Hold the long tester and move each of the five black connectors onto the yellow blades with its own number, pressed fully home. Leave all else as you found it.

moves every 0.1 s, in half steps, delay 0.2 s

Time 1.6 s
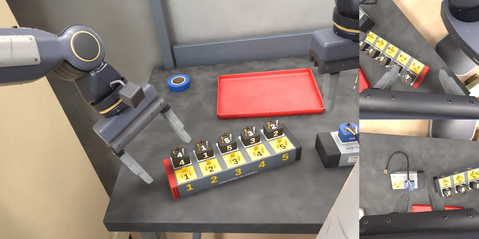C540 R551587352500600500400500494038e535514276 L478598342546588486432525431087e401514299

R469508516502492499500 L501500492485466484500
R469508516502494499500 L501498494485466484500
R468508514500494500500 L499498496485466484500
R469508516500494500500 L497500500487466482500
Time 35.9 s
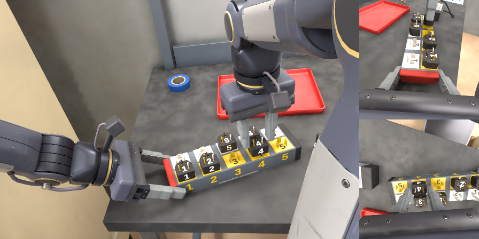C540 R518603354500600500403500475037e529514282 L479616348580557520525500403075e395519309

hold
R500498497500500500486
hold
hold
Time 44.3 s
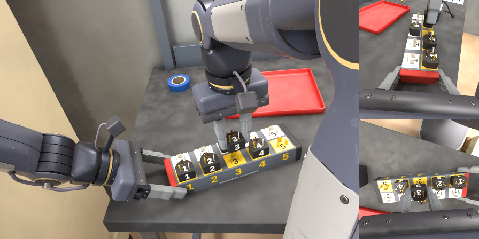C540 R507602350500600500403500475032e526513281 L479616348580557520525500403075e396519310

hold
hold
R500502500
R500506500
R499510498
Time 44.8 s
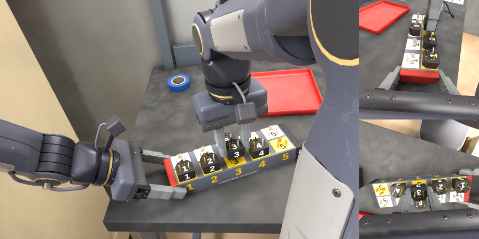C540 R507605350500600500403500475032e526513282 L479616348580557520525500403075e396519310

R500512497
R500514497
R502516499
hold
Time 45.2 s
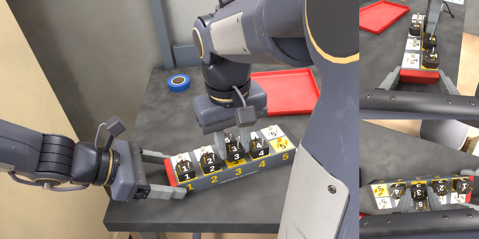C540 R507606350500600500403500475032e525513283 L479616348580557520525500403075e396519310

R502510499
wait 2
R502508499500500500510
R502508499500500500505
hold
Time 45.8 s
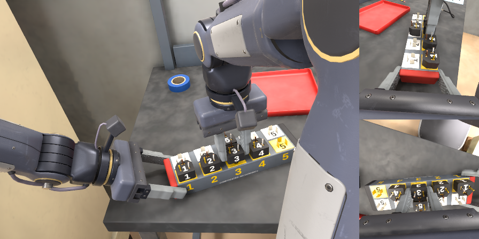C540 R507608350500600500403500475032e525513283 L479616348580557520525500403075e396519310

hold
hold
hold
R499488498
R499468498
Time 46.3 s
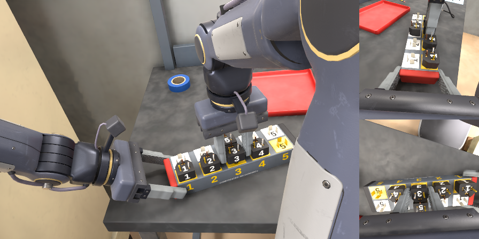C540 R507609350500600500403500475037e525513284 L479616348580557520525500403075e396519309

R497462500
R498470501
R498486501
R498494501
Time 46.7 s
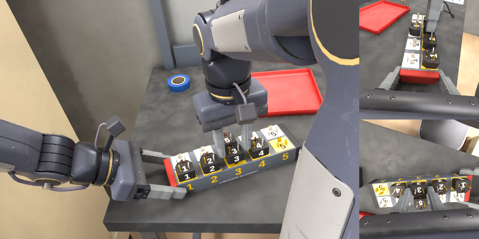C540 R507604350500600500403500475037e526513282 L479616348580557520525500403075e396519310

hold
hold
R500500497500500500486
hold
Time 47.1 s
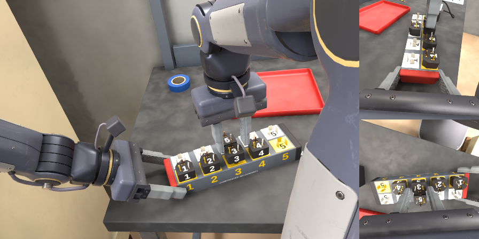C540 R507602351500600500403500475037e526513281 L479616348580557520525500403075e396519310

hold
hold
hold
hold
R500508500
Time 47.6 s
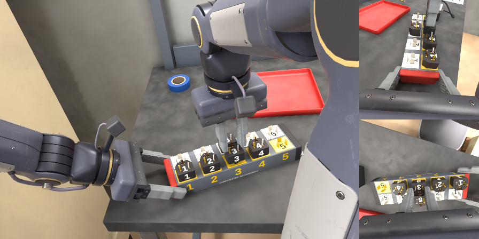C540 R507602351500600500403500475023e526513281 L479616348580557520525500403075e396519310

R500522500
R500530497
R500524497
R500530497
R500534497
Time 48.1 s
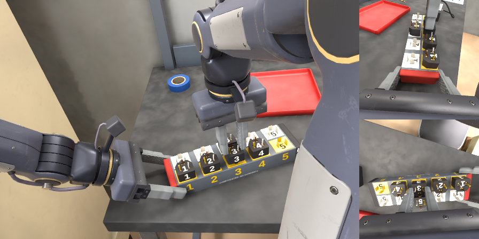C540 R507604351500600500403500475023e526513282 L479616348580557520525500403075e396519310

R500532497497500500500
R500530497
hold
hold
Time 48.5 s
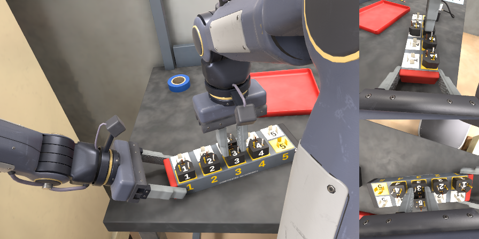C540 R507606351500600500403500475023e525513283 L479616348580557520525500403075e396519310

R500500497500500500500
R500472500500500500514
R496464515
R491470532
R489492538
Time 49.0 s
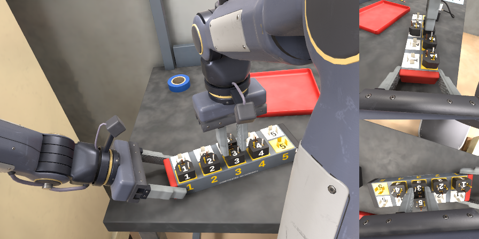C540 R507604351500600499403500475023e526513282 L479616348580557520525500403075e396519309

R490506533
R493520520
R498530507
R499536498
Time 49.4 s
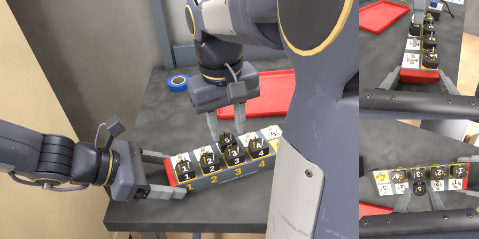C540 R505602359500600499403500475037e522514289 L479616348580557520525500403075e396519309

R500534497
R500520497
hold
hold
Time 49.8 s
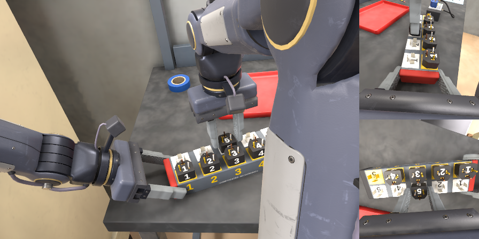C540 R504608359500600500403500475037e522515291 L479616348580557520525500403075e396519309

hold
R499498498500500500463
hold
hold
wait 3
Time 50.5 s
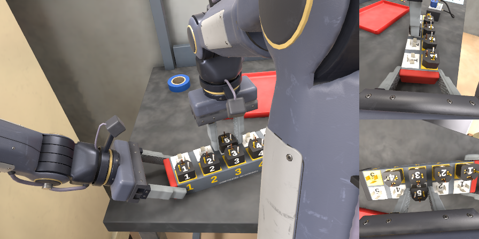C540 R504609359500600500403500475037e521515291 L479616348580557520525500403075e396519310

R500498500501500504500
R500496500498500511500
R500494500500500503500
R500494500505500484500
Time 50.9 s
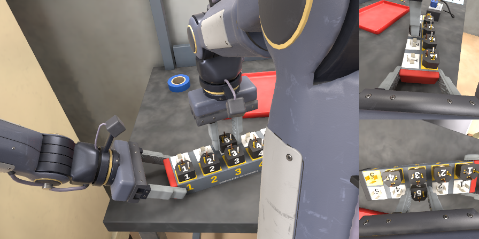C540 R504609359499600499403499475032e522515291 L479616348580557520525500403075e396519310

R500494500505500484500
R500494500497500512500
R502494499496502518500
R502494499504502489500
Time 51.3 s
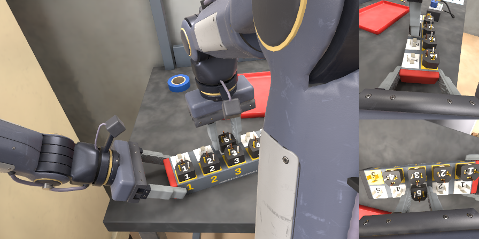C540 R504609359503600500403503475032e522515291 L479616348580557521525500403075e396519310

R499494498506500481500
R499492498498500511500
R502494499496500518500
R500492500503500490500
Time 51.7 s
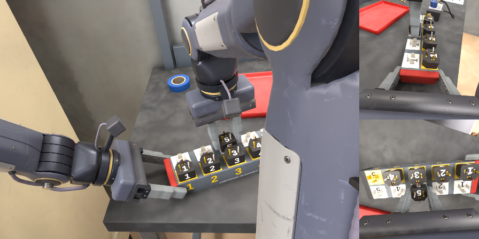C540 R504608359504600501403504475032e522515291 L479616348580557521525500403075e396519310

R497492500
R499492498498500511500
R502492499497500520500
R502492499504500489500
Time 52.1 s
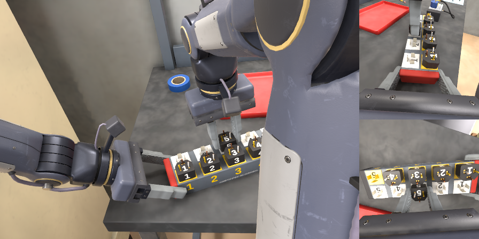C540 R504608359504600500403504475032e522515291 L479616348580556521525500403075e396519310

R497492500506500481500
R499492498497500512500
R503492500496500521500
R502492499504500489500e481496494
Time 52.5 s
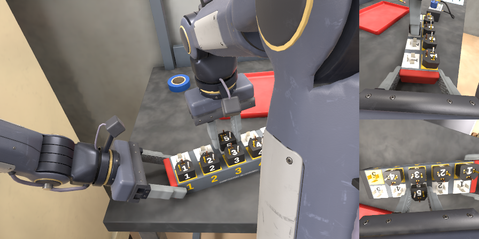C540 R504608359505600501403505475032e521515291 L479616348580556521525500403075e396519310

Re474494492
R499492498498500511500
R503492500496502521500
R502492499503500488500
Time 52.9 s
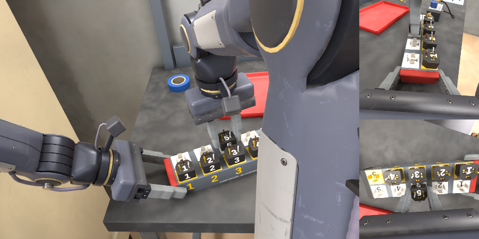C540 R504607359505600501403505475032e519515290 L479616348580557521525500403075e396519310

R496492498507500480500
R499492498498500514500
R504494499494500522500
R502494499503500488500
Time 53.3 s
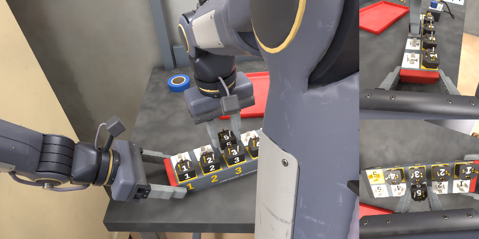C540 R504607359504600501403504475032e521515290 L479616348580557521525500403075e396519310

R496492498508500471500
R496490498502500493500
R502494499496500515500
hold
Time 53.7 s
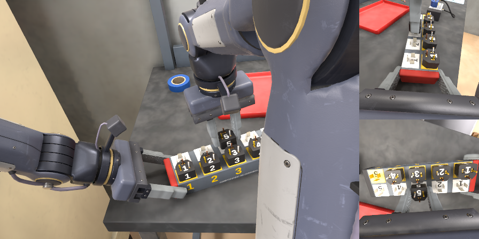C540 R504606359507600502404508475032e520514290 L479616348579558521525500403075e396519309

hold
hold
hold
hold
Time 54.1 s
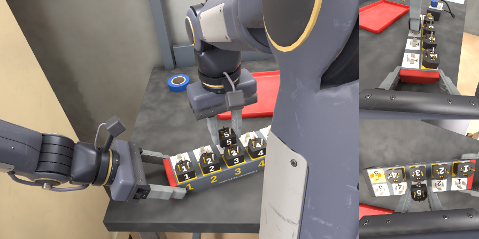C540 R504605359500600501403500475032e522515290 L479616348579557521525500403075e396519309

R500500497
hold
R500500497
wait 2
R499480498
R503462498
R519460496
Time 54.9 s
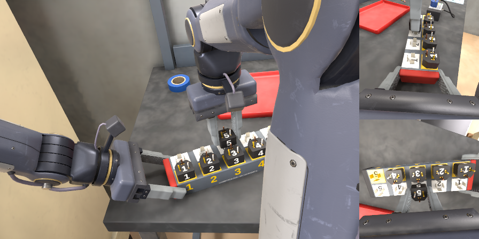C540 R504606359500600500403500475032e522515290 L479616348579557520525500403075e396519309

R538470494
R558482491
R573492490
R582500489
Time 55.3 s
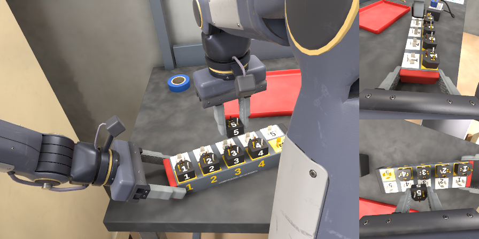C540 R511598358500600501403500475032e525514285 L479616348579557520525500403075e396519309

R582504489
R566510491
R545516494
R522526496
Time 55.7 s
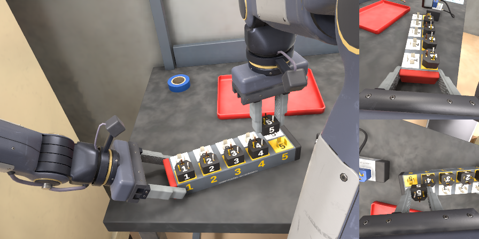C540 R527599357500600501403500475032e530514282 L479616348579557520525500403075e395519309

R508532497
R499524498
hold
hold
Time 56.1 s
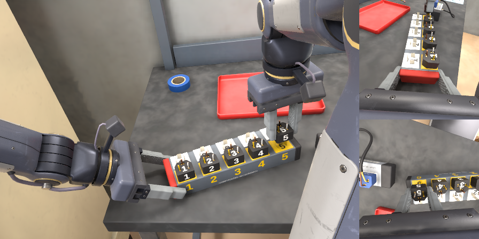C540 R530605356500600500403500475032e530515284 L479616348579557520525500403075e396519309

hold
hold
hold
R500496500
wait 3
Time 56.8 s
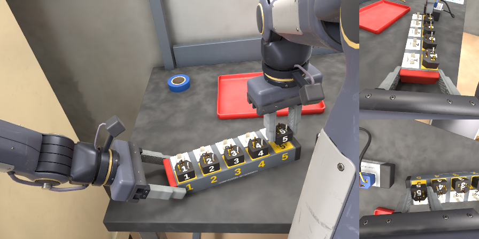C540 R530605356500600500403500475032e530515284 L479616348579557520525500403075e396519309

R499504498
R499508498
R500510497
R500510497
R499514498
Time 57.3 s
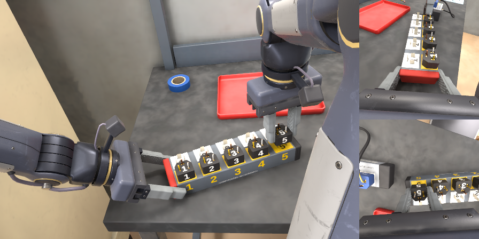C540 R530606356500600500403500475032e530515285 L479616348579557520525500403075e396519309

R500516500
R499514498
hold
hold
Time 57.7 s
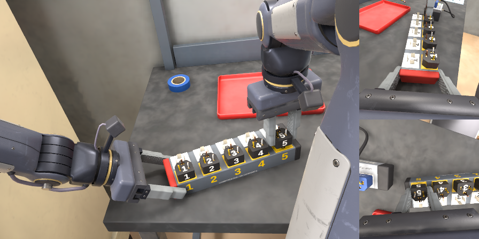C540 R530608356500600501403500475032e530515285 L479616348579557521525500403075e396519310

R499510498498500501510
R499510498498500501505
hold
hold
hold
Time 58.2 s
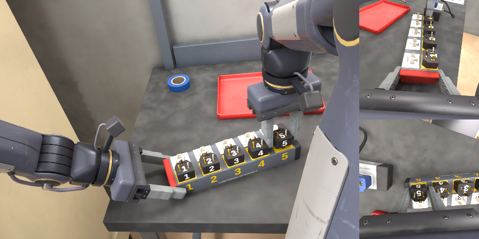C540 R530609356500600500403500475042e530515286 L479616348579557521525500403075e396519309

hold
R502486499
R500468500
R498462501
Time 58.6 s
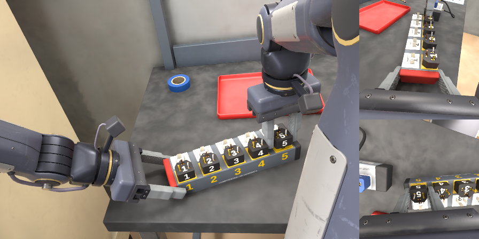C540 R530609356500600500403500475037e530515286 L479616348579557521525500403075e396519309

R498470504
R500486503
hold
R499498498
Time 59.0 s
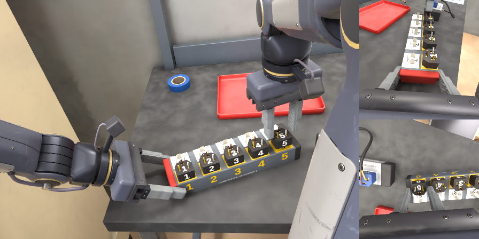C540 R530603357500600500403500475037e530515284 L479616348579557521525500403075e396519309

R499498498500500500486
hold
hold
hold
R500502497
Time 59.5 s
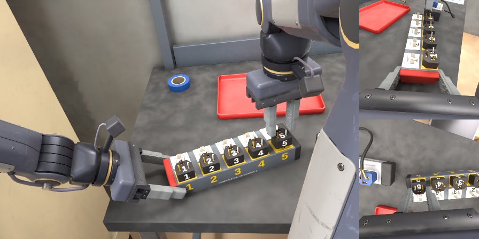C540 R529602357500600500403500475023e530515284 L479616348579557521525500403075e396519309

R500516497
R500528497
R499528498
R500528500
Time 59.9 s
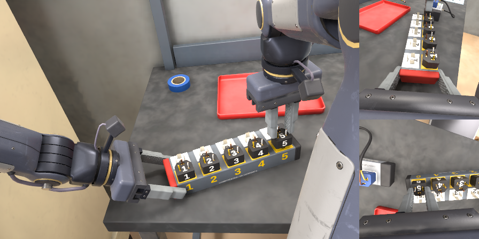C540 R530604357500600500403500475024e530515285 L479616348579557521525500403075e396519310

R500532500
R500536500497500500500
R500530500
hold
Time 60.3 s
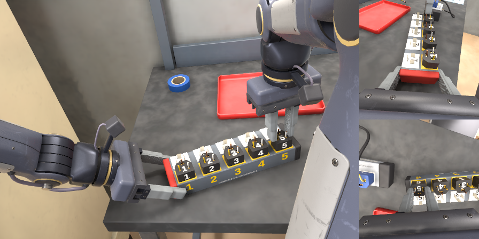C540 R530606357500600500403500475024e530515286 L479616348579557521525500403075e396519310

hold
L500506497500500500512
hold
hold
hold
